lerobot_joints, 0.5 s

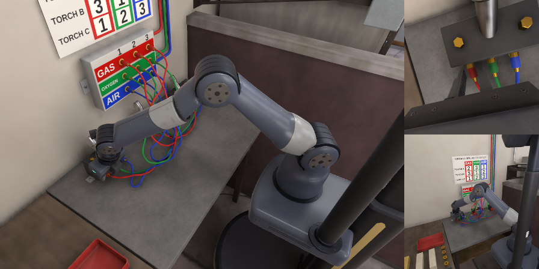R joints -32 59 60 -16 44 41, 633 303 34, 36 0 -93, 1 -100 1, 25. Torso joints 462. Base. Camera 88 620 748, 35 -63 -69, -86 -51 3
{"j1.pos": -31.6, "j2.pos": 59.0, "j3.pos": 59.6, "j4.pos": -15.9, "j5.pos": 44.3, "j6.pos": 40.6, "grip.pos": 23, "t1.pos": 461.6, "forward.pos": 0.0, "left.pos": 0.0, "turn_left.pos": 0.0}

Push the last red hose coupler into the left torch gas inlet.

{"j1.pos": -32.3, "j2.pos": 55.7, "j3.pos": 61.3, "j4.pos": -15.8, "j5.pos": 46.0, "j6.pos": 40.9, "grip.pos": 25, "t1.pos": 461.7, "forward.pos": -0.1, "left.pos": 0.0, "turn_left.pos": 0.0}
